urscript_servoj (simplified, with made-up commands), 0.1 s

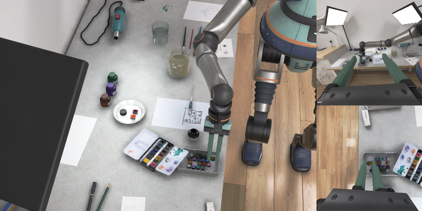R joints 55 36 -43 70 -133 82 23, 613 -322 57, 35 -3 -94, -7 -100 0, 14. L joints 25 24 0 125 -81 74 -35, 387 67 328, 17 -98 -7, -98 -17 -9, 80. Torso joints 278. Camera 1517 -312 1313, -65 -13 -75, -17 98 -3
right: servoj([0.9619, 0.6241, -0.7488, 1.2283, -2.3260, 1.4364, 0.4071])
right: rq_move(211)
left: servoj([0.4367, 0.4201, -0.0072, 2.1814, -1.4145, 1.2997, -0.6068])
left: rq_move(0)
set_torso([0.278])

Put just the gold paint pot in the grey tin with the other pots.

right: servoj([0.9894, 0.5808, -0.7631, 1.1018, -2.3173, 1.3724, 0.3078])
right: rq_move(222)
